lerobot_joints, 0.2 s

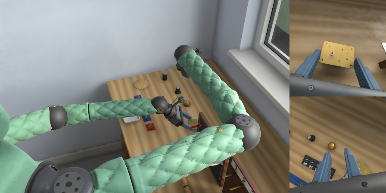R joints 91 53 -91 90 66 -73 -121, 953 -418 957, 45 -15 -88, -32 -95 0, 27. L joints 62 -5 -78 64 -116 40 -8, 842 -440 746, 25 -72 -65, -95 -32 0, 69. Torso joints 605. Camera -274 -589 1872, 72 25 -65, 30 -95 -4
{"right_j1.pos": 90.8, "right_j2.pos": 52.8, "right_j3.pos": -91.4, "right_j4.pos": 89.7, "right_j5.pos": 66.1, "right_j6.pos": -73.5, "right_j7.pos": -120.8, "right_grip.pos": 25, "left_j1.pos": 62.3, "left_j2.pos": -5.2, "left_j3.pos": -78.1, "left_j4.pos": 63.6, "left_j5.pos": -115.6, "left_j6.pos": 39.7, "left_j7.pos": -8.1, "left_grip.pos": 63, "t1.pos": 605.1}

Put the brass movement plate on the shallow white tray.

{"right_j1.pos": 90.8, "right_j2.pos": 52.8, "right_j3.pos": -91.4, "right_j4.pos": 89.7, "right_j5.pos": 66.1, "right_j6.pos": -73.5, "right_j7.pos": -120.8, "right_grip.pos": 25, "left_j1.pos": 63.4, "left_j2.pos": -1.2, "left_j3.pos": -76.8, "left_j4.pos": 67.8, "left_j5.pos": -111.1, "left_j6.pos": 42.1, "left_j7.pos": -12.2, "left_grip.pos": 54, "t1.pos": 605.0}
